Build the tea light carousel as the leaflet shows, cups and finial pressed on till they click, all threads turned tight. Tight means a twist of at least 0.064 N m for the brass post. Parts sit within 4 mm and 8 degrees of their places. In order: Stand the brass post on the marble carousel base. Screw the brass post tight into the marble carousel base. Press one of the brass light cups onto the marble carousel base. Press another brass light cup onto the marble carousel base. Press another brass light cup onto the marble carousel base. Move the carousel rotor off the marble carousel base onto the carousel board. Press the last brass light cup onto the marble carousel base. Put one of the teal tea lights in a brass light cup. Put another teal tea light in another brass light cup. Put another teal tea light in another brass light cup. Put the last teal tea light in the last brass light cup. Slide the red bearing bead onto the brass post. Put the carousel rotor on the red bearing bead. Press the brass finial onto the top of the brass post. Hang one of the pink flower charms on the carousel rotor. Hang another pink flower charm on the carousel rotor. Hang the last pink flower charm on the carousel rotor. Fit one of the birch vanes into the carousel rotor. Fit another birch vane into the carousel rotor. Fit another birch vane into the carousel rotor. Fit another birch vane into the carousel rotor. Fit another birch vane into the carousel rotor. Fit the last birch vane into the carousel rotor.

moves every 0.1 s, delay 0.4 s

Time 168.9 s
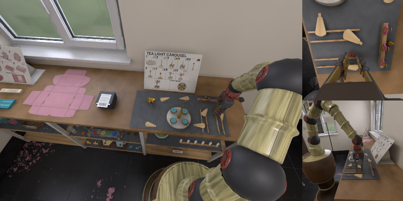C555 R611708368499600500511500599028e577562304

hold
hold
hold
R499497500500507500500
R499495500500517500500
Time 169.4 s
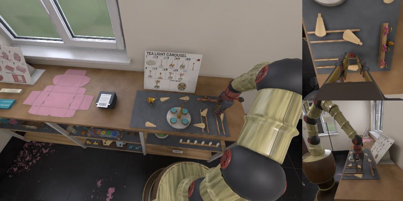C555 R611708368499600500511500599028e576562304

R499493502500531500500
R499491503500542500500
R499489504500551500500
R498488504500555500500
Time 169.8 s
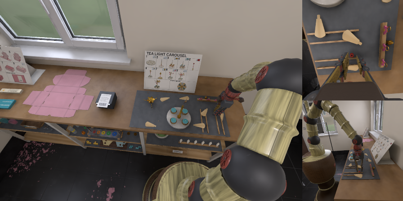C555 R611708368499600500517500599028e576562304

R498490504500557500500
R498492504500557500540
R498496504500558501540
R498498504500558501540
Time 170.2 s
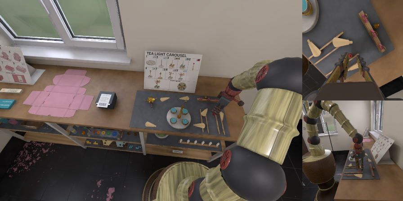C555 R611704369500600500570500572028e576561303

R499501504500558501540
R499502504500558500540
R499505504500558500540
R498507504500557500540
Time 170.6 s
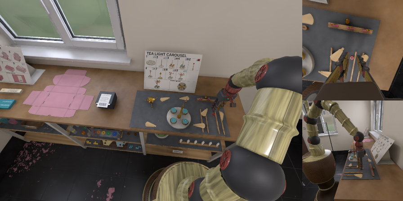C555 R610702371500600500600500500028e575560303

R498508503500555500537
R498507503500552500500
R499506503501544500500
R499504502501534500500
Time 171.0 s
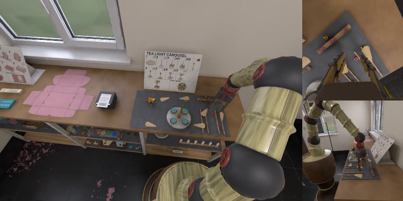C555 R610704373500600500569500428058e575562305

R499502500501523500500
R498500500500515500500
R498499499500507500500
R499499500
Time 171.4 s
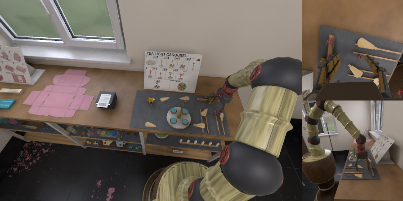C555 R610708375500600500509500400091e576564308

hold
hold
hold
R499499499
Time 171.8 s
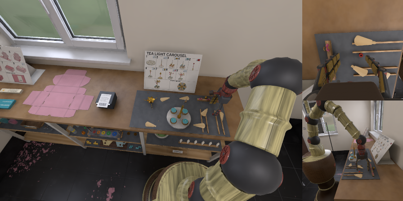C555 R610709375500600500490500400091e576565308

R499502499
R500504499
R500505499
R500504499
R499504499
R499503499
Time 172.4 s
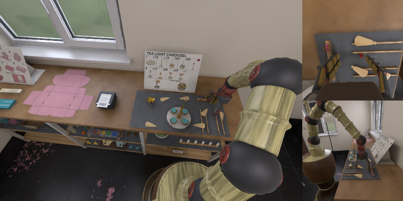C555 R610710375500600500491500400091e576565309

R499503499
R499504499
R499504499
R499504499
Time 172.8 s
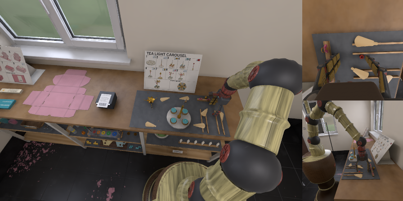C555 R610712375500600500491500400091e577567310

R499504499
R499498499
hold
hold
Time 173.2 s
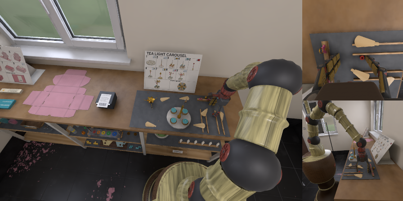C555 R610714375500600500491500400091e577568311

hold
hold
hold
R499498499500500500460
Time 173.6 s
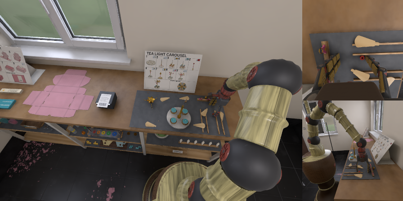C555 R610715375500600500491500400091e577568311

R499498499500500500460
R499498499500500500460
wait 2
R499499500501500500490
R499500500501500500460
R500500501501500500490
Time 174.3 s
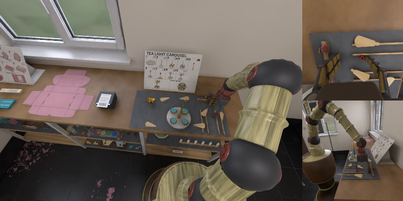C555 R610714375500600500491500400090e577568311

R500500500500500500460
R500500500501500500490
R499500500501500500460
R499501499501501500490
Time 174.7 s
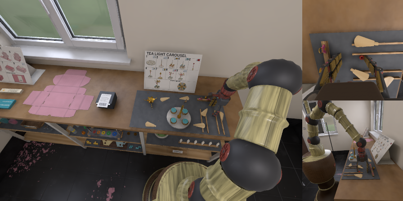C555 R610714375500600500491500400079e577568311

R499502501501501500460
R499502500500500500460
R499502500501500500460
R499502499501500500490
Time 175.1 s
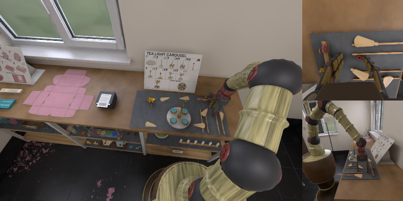C555 R610714376500600500491500400069e578568311

R499502498501500500490
R499502499500500500490
R499503500501500500490
R499503500501500500490
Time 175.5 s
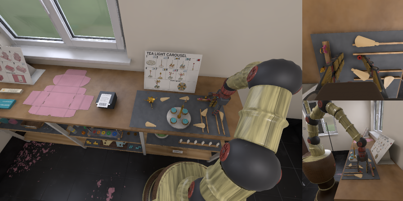C555 R610714376500600500490500400065e578568311

R499503498501500500460
R499503498500500500490
R499503499500500500490
R499504500501500500460
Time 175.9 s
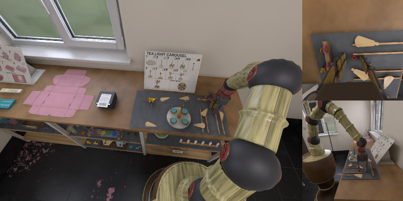C555 R610713376500600500490500400055e578568311

R498504498501500500463
R500498499500500500500
hold
R500497502
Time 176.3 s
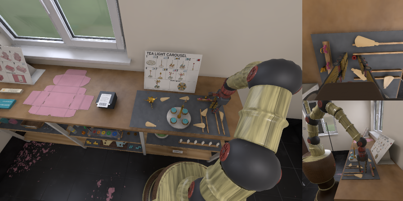C555 R610713376500600499490499400032e578568311

hold
hold
R499490498
R498480499
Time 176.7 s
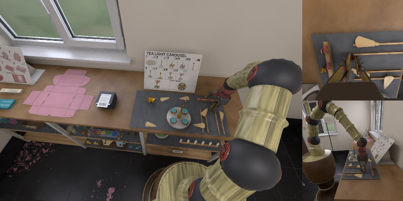C555 R610713376500600499490499400014e577568311

R491465498
R482455495
R469449492
R460449490
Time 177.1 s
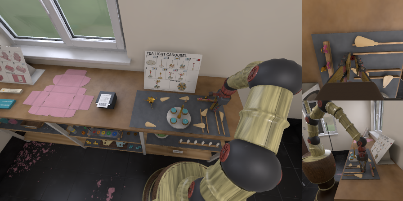C555 R610711375500600500490500400014e577567310

R455450489
R454451489
R455451489
R455451489
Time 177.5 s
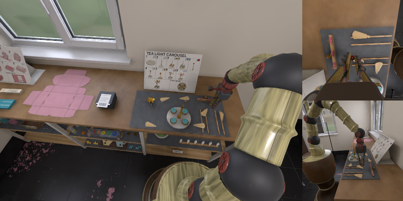C555 R602694374501600500490500400014e570558302

R455451488
R454451488
R453451489
R452455488
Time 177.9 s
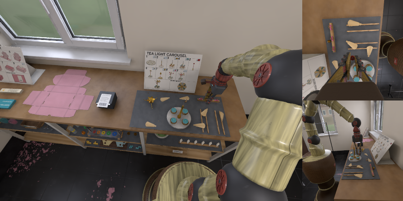C555 R584675370501600500490500400014e559546289

R451462488
R452473487
R458488489
R467501491
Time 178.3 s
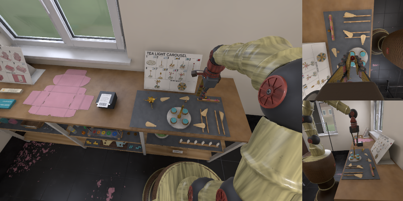C555 R566656366501600500490500400014e551539275

R481509495
R494510498
R501506499
hold
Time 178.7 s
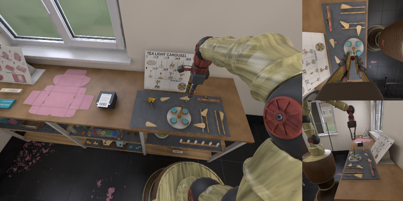C555 R549648362501600500490500400014e546536266

hold
hold
hold
hold
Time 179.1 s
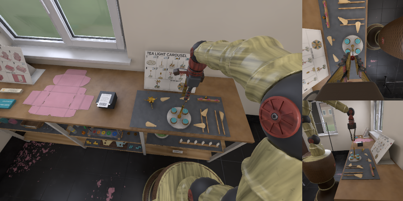C555 R545651361500600499490499400014e545536266

R501499499
hold
R502499498
R503499499
hold
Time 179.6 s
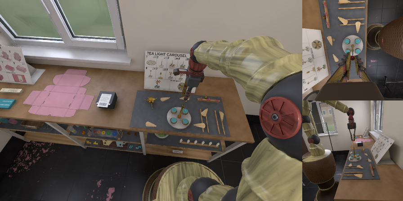C555 R545651361500600499490499400014e545536266

hold
hold
hold
R502500498
R503503498
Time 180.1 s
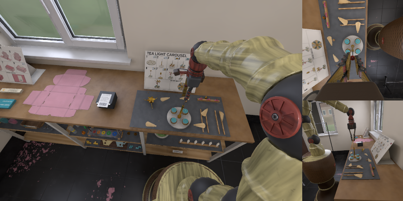C555 R546652361500600499490499400014e545536267

R503505499
R502505499
R501504499
R500504498
R500505499
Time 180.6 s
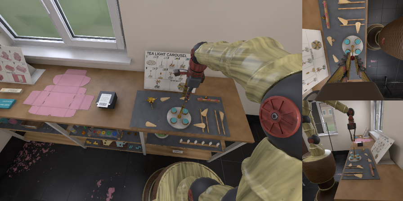C555 R546653360500600499490499400014e545536267

R501505499
hold
R501499499
hold
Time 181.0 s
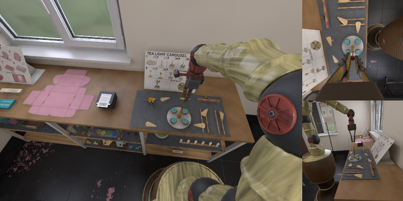C555 R546655360500600499490499400014e545537268

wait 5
R501499498
hold
R502499499
R502499500
hold
hold
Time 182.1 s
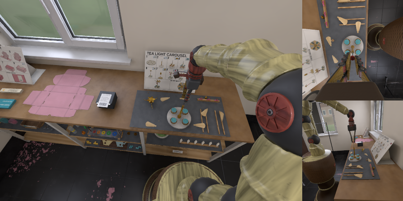C555 R546656361500600499490499400014e545537268

R501499500
hold
R500499500
R500499499
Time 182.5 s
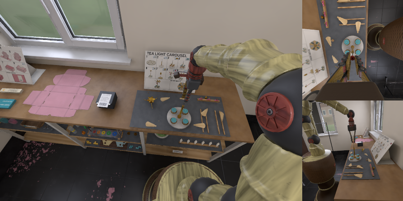C555 R546656361500600499490499400014e545537269

hold
hold
R501499498
hold
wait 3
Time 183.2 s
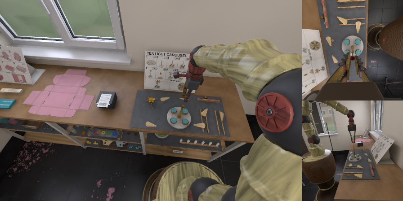C555 R546656361500600499490499400014e545537269

hold
R501499500
hold
hold
R501499499
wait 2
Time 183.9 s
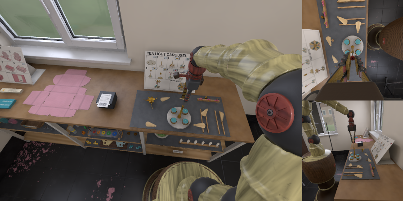C555 R546656360500600499490499400014e545537268

R501509499
R501519499
R501527499
R501527499
R501522499
R501514499502500500500
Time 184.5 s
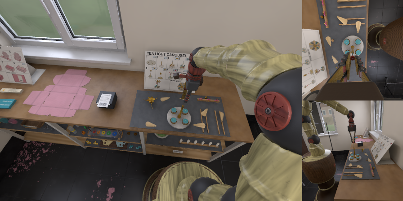C555 R546659361500600499490499400014e545537269

R501508499
R501506499500500500512
R501504499
hold
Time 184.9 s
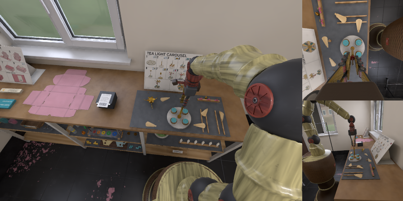C555 R546669360500600499490499400014e545539274

hold
hold
R501498499
R501497499
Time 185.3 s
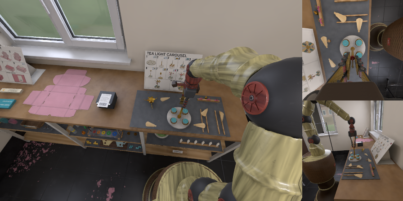C555 R546672360500600499490499400014e545540276

R501489499
R501478499
R501461499
R498452500500499501540
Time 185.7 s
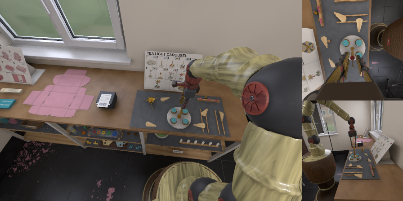C555 R546672360500600499490499400026e545540276

R485465510501498501540
R470492519500496500540
R458518528499494500540
R453531532499493500540
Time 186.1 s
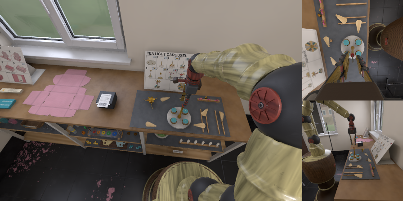C555 R546661360500600500490500400026e545538271

R452536532500493501540
R452536530501493501534
R452535530501493501500
R452536530501493501500
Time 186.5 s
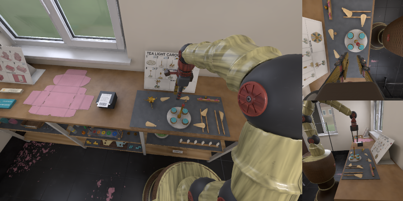C555 R534660369500600500497500400033e543539276

R453535530501493501500
R457534528501494501500
R467531521502495501500
R478529514502496501500
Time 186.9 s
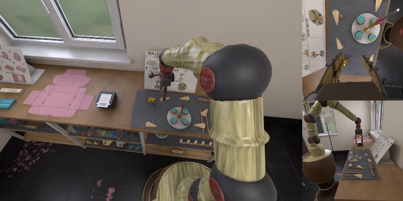C555 R514675382501600499506499400067e535547294

R490522506501497502500
R498515501501498501500
R501506499
R501501498
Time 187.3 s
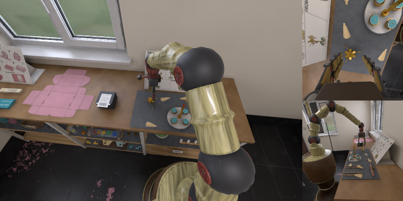C555 R499689391501600499514499401071e526558308

hold
hold
hold
hold
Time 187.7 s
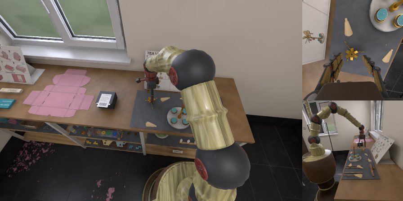C555 R497694392501600500517500401071e523562312

hold
R501498500
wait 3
R501506499
R501515500
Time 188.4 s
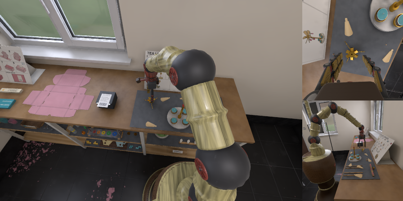C555 R497694393500600500517500401071e523562312

R501523501
R501523501
R501518500
R501512499500500501460
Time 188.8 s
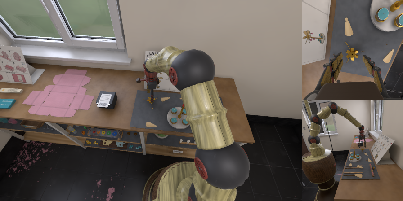C555 R497696393500600500517500401071e523563312

R501505498501500501460
R502501498501500500460
hold
R501498499500500500460
